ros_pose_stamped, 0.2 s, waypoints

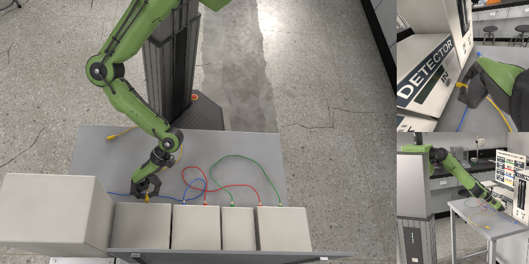R 317 -579 43, 53 -37 -76, -70 -71 -14, 1, tips 17 35 106, 18 57 109, 6 45 62, -10 43 56. Base. Camera 546 -714 1008, -24 40 -88, 76 65 9
pose: {position: {x: 0.3172, y: -0.5791, z: 0.0427}, orientation: {x: 0.859, y: -0.377, z: 0.338, w: 0.069}}
gripper: {position: 0.0007}
thumb: {thumb_x: 0.0166, thumb_y: 0.0353, thumb_z: 0.1062}
index: {index_x: 0.0185, index_y: 0.0567, index_z: 0.1086}
middle: {middle_x: 0.0062, middle_y: 0.0454, middle_z: 0.0625}
ring: {ring_x: -0.0102, ring_y: 0.0430, ring_z: 0.0562}
base: {forward: 0.0000, left: 0.0000, turn_left: 0.000}

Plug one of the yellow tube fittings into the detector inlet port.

pose: {position: {x: 0.3133, y: -0.5742, z: 0.0420}, orientation: {x: 0.859, y: -0.377, z: 0.339, w: 0.069}}
gripper: {position: 0.0000}
thumb: {thumb_x: 0.0226, thumb_y: 0.0583, thumb_z: 0.0912}
index: {index_x: 0.0244, index_y: 0.0333, index_z: 0.0881}
ring: {ring_x: -0.0102, ring_y: 0.0430, ring_z: 0.0561}
base: {forward: -0.0001, left: 0.0000, turn_left: 0.000}
